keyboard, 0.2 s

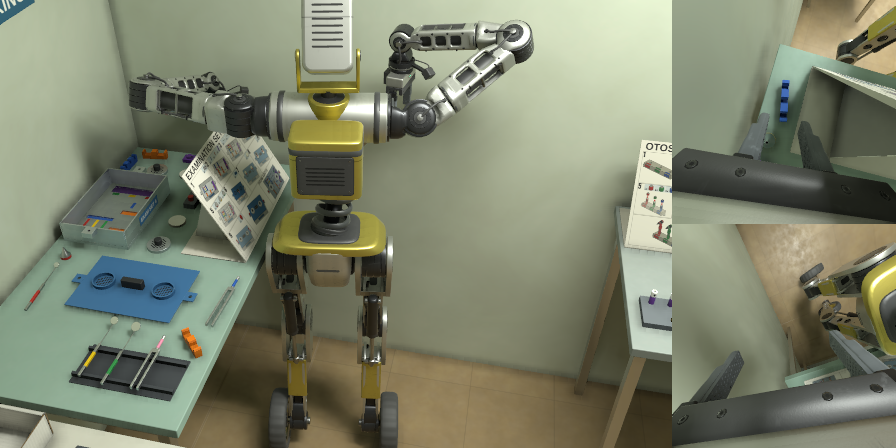R 163 971 1791, 0 100 0, -39 0 -92, 110. L -301 1167 1983, 48 87 -3, -17 5 -98, 38. Base. Camera 2105, -1 61 79, 100 1 0

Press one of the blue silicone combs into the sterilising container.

L> d17 f29 s3 k2 q5 l1
